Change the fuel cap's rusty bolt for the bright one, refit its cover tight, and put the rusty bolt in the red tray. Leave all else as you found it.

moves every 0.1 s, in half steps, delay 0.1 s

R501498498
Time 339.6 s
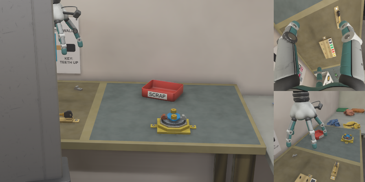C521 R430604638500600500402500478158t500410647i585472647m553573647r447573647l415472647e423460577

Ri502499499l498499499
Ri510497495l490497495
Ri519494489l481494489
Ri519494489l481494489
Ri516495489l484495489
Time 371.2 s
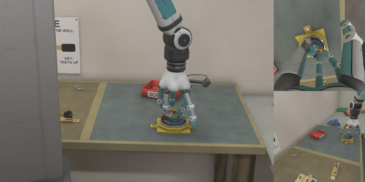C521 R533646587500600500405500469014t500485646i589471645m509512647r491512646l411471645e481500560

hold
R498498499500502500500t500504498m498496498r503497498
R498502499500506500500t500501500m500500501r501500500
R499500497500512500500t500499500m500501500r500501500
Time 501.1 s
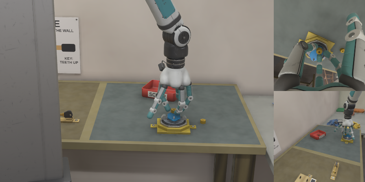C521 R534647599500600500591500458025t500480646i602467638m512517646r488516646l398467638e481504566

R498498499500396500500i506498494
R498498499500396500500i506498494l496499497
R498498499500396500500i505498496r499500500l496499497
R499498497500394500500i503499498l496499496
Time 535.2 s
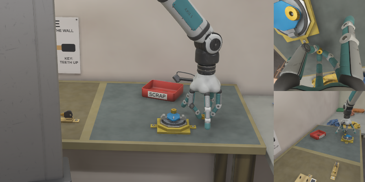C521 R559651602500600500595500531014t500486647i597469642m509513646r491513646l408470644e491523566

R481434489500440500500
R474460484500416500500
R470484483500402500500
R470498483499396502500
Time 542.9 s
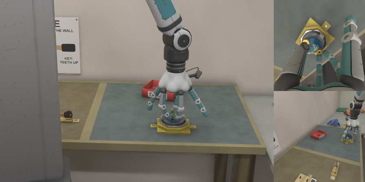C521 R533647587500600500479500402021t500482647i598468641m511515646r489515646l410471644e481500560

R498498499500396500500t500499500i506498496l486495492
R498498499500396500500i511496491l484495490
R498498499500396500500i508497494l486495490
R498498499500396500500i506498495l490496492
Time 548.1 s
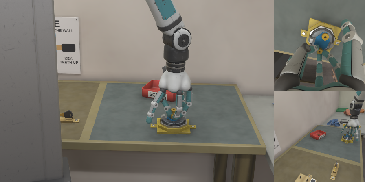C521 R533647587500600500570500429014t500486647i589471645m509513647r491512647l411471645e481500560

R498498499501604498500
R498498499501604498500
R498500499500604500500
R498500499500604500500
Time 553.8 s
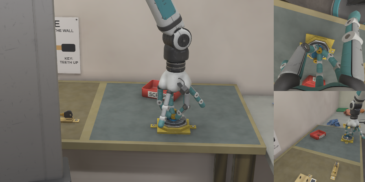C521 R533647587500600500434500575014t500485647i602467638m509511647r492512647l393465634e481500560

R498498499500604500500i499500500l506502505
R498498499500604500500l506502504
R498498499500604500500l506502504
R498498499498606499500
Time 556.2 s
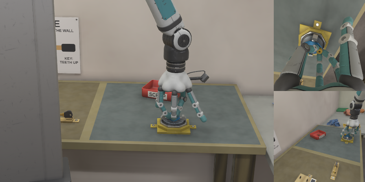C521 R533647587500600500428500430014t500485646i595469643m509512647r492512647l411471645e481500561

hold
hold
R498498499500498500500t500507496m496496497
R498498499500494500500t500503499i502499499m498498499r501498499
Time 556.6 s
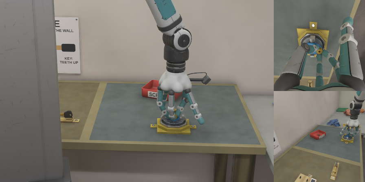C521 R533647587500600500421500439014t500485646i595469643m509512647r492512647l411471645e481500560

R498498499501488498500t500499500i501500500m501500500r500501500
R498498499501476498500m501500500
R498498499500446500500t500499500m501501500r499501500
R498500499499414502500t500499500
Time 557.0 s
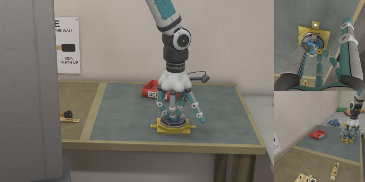C521 R533647587500600500431500428017t500484647i594470644m510513647r491513647l411471645e481500560

R498500499500398500500t500497500i504498497m502502500r498502500l496499498
R498498499500396500500t500496499m502503499r498503499
R498496499500396500500t500497500r498503500
R500498500500396500500i509497494l489496494
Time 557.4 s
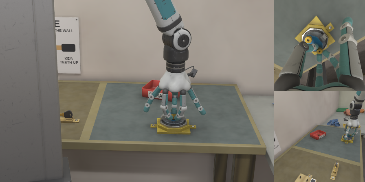C521 R533647587500600500498500400022t500480646i594469644m511515647r489515646l408470644e481500561

R500498500500396500500i514496490l487496492
R498498499500396500500i512496491l487496491
R498498499500396500500i512496490l490497493
R498498499500396500500l491497492
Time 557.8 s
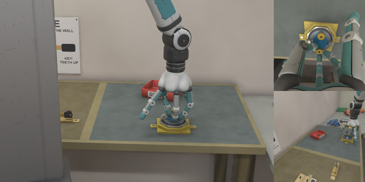C521 R533647587500600500569499428025t500479647i604466637m512516646r488517647l396467636e481500561

R498498499500396500500i508498493
R499498497499396502500i507498494l496498496
R499498497499396502500i506498494l497499498
R498498499500396500500i504499496
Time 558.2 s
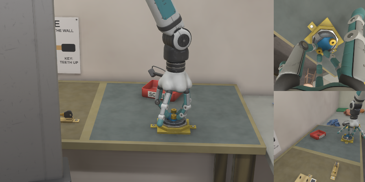C521 R533647587500600499600500497025t500479647i610464632m512516646r488517647l388464630e481500561

R498498499500396500500i503499497
R498498499500394500500i504499497
R498498499500394500500
R498498499500396500500i502499498
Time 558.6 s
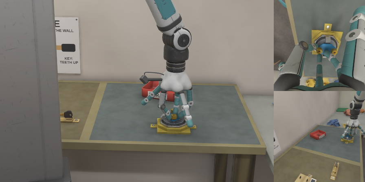C521 R533647587500600500573500569025t500479647i612464630m512516646r488517647l387464629e481500561

R498498499500396500500
R498498499500396500500
R498498499500396500500
R498498499500396500500
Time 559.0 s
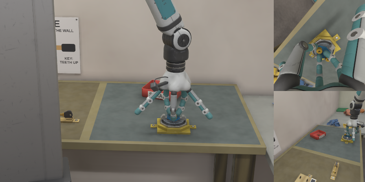C521 R533647587500600500503500600025t500479647i613463629m512516646r488517647l387464629e481500560

R498498499500396500500
R498498499500396500500
R498498499500396500500
R498498499500396500500
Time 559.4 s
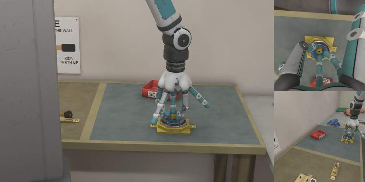C521 R533647587500600500432500573025t500479647i613463629m512516646r488517647l387464629e481500560

R498498499500396500500
R498498499500396500500
R498498499500396500500
R498498499500406500500t500503500m499499501r501498500
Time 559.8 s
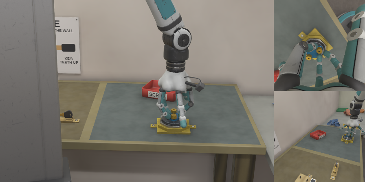C521 R533646587500600500400500504025t500479647i613463629m512516646r488517647l387464629e481500560

R498498499500446500500t500506500m497497501r503496500
R498498499500488500500m497496500
R498498499500510500500t500506500m496495500r503495500
R498498499500526500500t500501499m496495499r503495499
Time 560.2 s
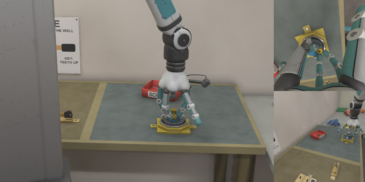C521 R533646587500600500404500473017t500484647i613463629m510514647r491514647l387464629e481500561

R498500499500558500500m499499500r503495500
R498500499501590498500t500505497m498497498r502497498l501500501
R501498498501602498500t500510496i497501503m496496497r503496497l503501503
R499498497500604500500t500512495i494502506m495493495r504494495l506502505
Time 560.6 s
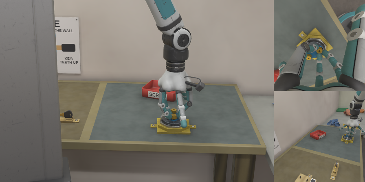C521 R533646588500600500402500522015t500484647i613463629m510512647r492512648l387464629e481500561

R498500499500604500500i493503506r504493495l507502506
R498500499500604500500i493503506m495493495r504492495l506502505
R498498499500604500500i494502505l506502505
R498498499500606500500i494502505l506502505
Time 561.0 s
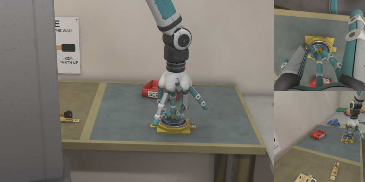C521 R533647587500600500446500584014t500486647i605466636m509512647r492512647l394466635e481500560

R498498499500604500500i494502504l506502504
R498498499500604500500
R498498499500604500500
R498498499500604500500i496501502l504501502
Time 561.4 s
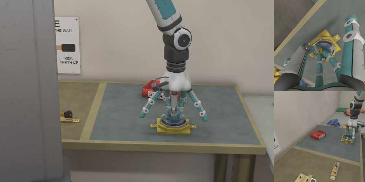C521 R533647587500600500521500598014t500486647i599468640m509512647r492512647l401468640e481500560

R498498499500604500500i495501503l506502503
R498498499501606498500
R498498499501606498500i495501502l506502503
R497498501500604500500i497501501l505502503
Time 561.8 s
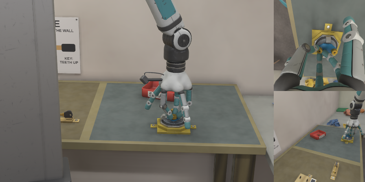C521 R533647587500600500584500554014t500486647i594469643m509512647r492512647l406470643e481500560

R497500501500604500500
R498498499500604500500i497501501
R498498499500604500500
R498500499500604500500
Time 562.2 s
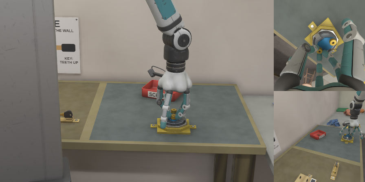C521 R533647587500600500598500480014t500486647i591470644m509513647r491512647l410471645e481500561

R498498499501604498500
R498498499501604498500
R498498499500604500500
R500498500500604500500
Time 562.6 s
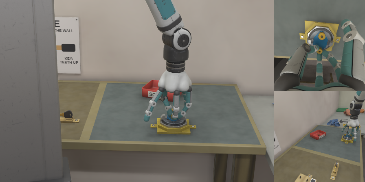C521 R533647587500600500556500417014t500486647i589471645m509513647r492512647l411471645e481500560

R500500500500604500500
R498498499501604498500
R498498499501606498500
R498500499500606500500
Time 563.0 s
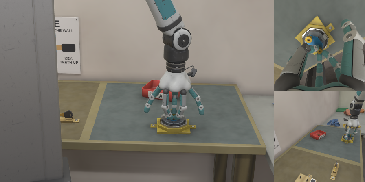C521 R533647587500600500481500402014t500486647i589471645m509513647r492512647l411471645e481500560

R498500499500604500500
R498498499500590500500
R498498499500552500500
hold
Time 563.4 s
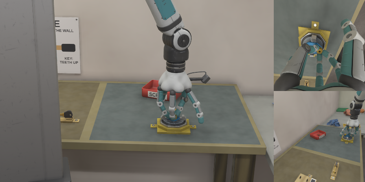C521 R533647587500600500422500437014t500486647i589471645m509513647r492512647l411471645e481500560

R498498499498502499500
hold
R498500499500500500500
hold
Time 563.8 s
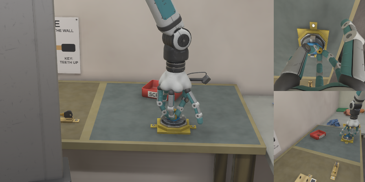C521 R533647587500600500421500439014t500486647i589471645m509513647r492512647l411471645e481500561

hold
R498498499500498500500t500506497m497496498r503495497
R498498499500494500500t500501499m499499499r501499499
R498498499500488500500t500499500m500501500r500501500
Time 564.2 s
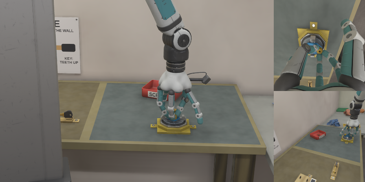C521 R533647587500600500421500438014t500486647i589471645m509513647r492513647l411471645e481500561

R498500499500476500500r499501500
R498500499500446500500t500499500m501501500
R498498499500416500500r499501500
R498498499500400500500t500496500i502500499m503503500r498503500l498499499
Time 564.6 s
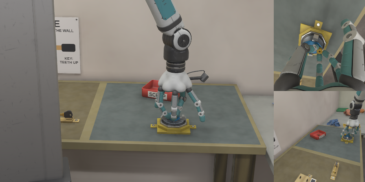C521 R533647587500600500443500418018t500484647i589471645m509515647r490514647l411471645e481500561

R498498499500396500500t500495499i510497495m503503499l489496494
R499498497500396500500i513496492m502502500l487495492
R499498497500398500500t500498500i516495490r499501500l487496492
R498498499500398500500i514495490l489496492
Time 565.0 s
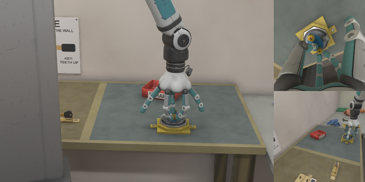C521 R533647587500600500517499401025t500479647i599468640m512517647r489516647l401468640e481500561

R498498499500396500500t500501500i511496492l490497492
R498498499500396500500l492497493
R498498499499398502500i503499497l494498495
R498498499499398502500
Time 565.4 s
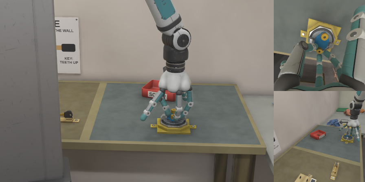C521 R533647587500600500581499441025t500479647i612463630m512517647r488516647l390464632e481500561

R500498500500396500500i501500499
R500498500500396500500i504499497
R498498499500398500500i504499496l499500499
R498498499500398500500i502499498
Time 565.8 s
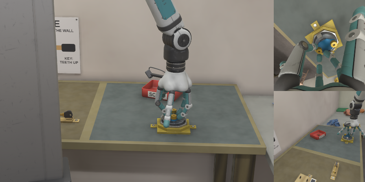C521 R533647587500600499599500514025t500480647i611464631m512517647r488516647l389464631e481500561

R498498499500396500500i501500499
R498498499500396500500l498499498
R498498499500398500500
R499498497500398500500
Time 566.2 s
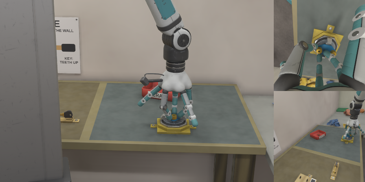C521 R533647588500600500561500579025t500480647i613463629m512517647r488516647l389464631e481500561

R499498497499396502500l499500499
R498498499499396502500
R497498501500398500500
R498498499500404500500t500502500m499498500r501498500
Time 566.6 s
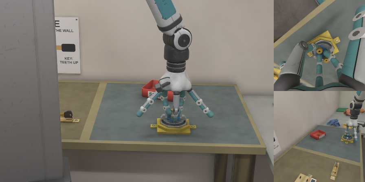C521 R533647587500600500488500599025t500480647i613463629m512517647r488516647l388464630e481500560

R498498499500440500500t500505500m497495500r503495500
R498498499500478500500t500505500
Rt500505500m496495500r504495500
Rt500501500m496495500
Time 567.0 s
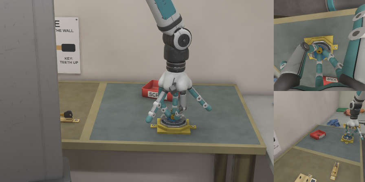C521 R533647587500600499453500588017t500483647i613463629m510513647r490513647l389464631e481500561

Rt500502499m499498499r502498499
Rt500507496i498500502m496495496r504494496l499500499
Rt500513493i494502505m494492493r507490493l502501502
R499500497501504498500l506502505
R498498499501526498500i494502505r506491494l507502506
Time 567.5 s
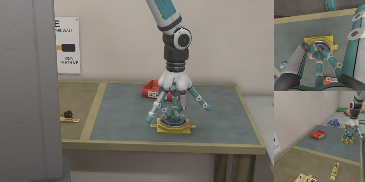C521 R533647587500600499454500589014t500484647i612464630m509512647r491512647l390465632e481500561

R498498499500552500500t500511494i494502505l507502506
R498500499500576500500i494502505m493492495r507491494l506502505
R498500499500592500500t500513493i494502504m493491494r508490493l504501503
R498498499500598500500t500515491i494502504m492490493r508489492
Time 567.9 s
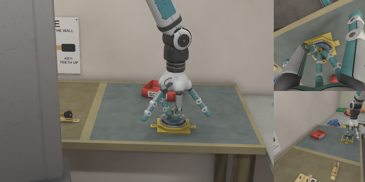C521 R533647587500600500487500599014t500485647i604466637m509512646r491511647l397467638e481500561

R498498499500600500500i494502504m492489493r509488492
R498500499500600500500i493502504
R498498499500600500500i493502504l501500501
R498498499501602498500
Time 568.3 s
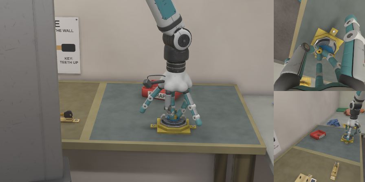C521 R533647587500600499557501582013t500485646i597468641m509511646r491511647l399467640e481500561

R498500499501602498500i496501502
R498498499500600500500
R498498499500600500500
R498500499500602500500i498501501
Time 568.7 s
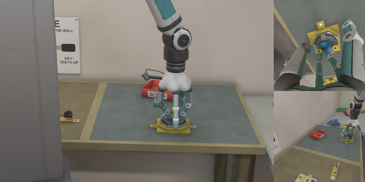C521 R533647587500600500598500520013t500485646i591470644m509512647r491512647l401468640e481500561

R497500501501602498500
R497498501501600498500
R498498499500596500500
R498500499500580500500
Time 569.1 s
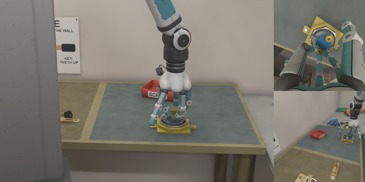C521 R533647587500600500585499448013t500485646i590471645m509512647r491512647l401467640e481500561

R498500499500558500500
R498498499500530500500
R498498499500510500500t500512493i499500500m490492493r506489492
Rt500510495m491494495r504490494
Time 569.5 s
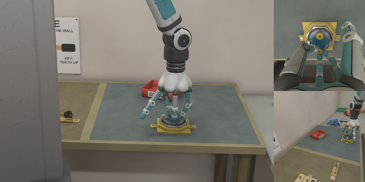C521 R533647587500600499554500416013t500485646i590471645m510511647r493512647l401467640e481500561

hold
R498500499500502500500
R498500499500510500500
R498498499501520498500
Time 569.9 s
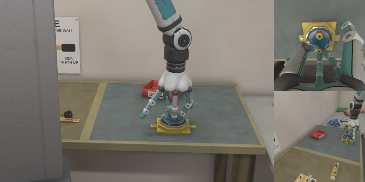C521 R533647587500600499553499415014t500485647i589471645m510511647r492512647l401467640e481501561

R498498499501524498500t500512493m490493493r506489493
R498500499500520500500t500510494m491494494r505490494
R498500499500512500500
Rm491494495
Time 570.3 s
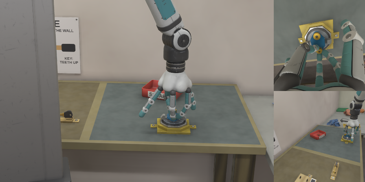C521 R533647587500600499540499408013t500485646i589471645m510511646r492512647l401467640e481500561

Rt500511494r505489494
Rt500512493m490493494r505488493
Rt500514492m489491493r506487492
Rm488491492r507486492
hold
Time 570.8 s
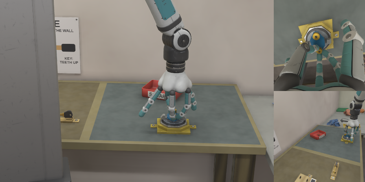C521 R533647587500600500539499408013t500485646i589471645m509511646r492512647l401467640e481500561

hold
R497500501
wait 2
R498500499500524500500
R498500499500548500500
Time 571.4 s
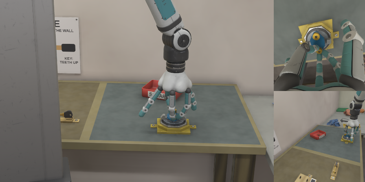C521 R533647587500600499537499407013t500486646i589471645m509511646r492512647l401468640e481500561

R498500499500554500500
R498500499502548501500
R497500501502530501500
Rt501514492r505485491
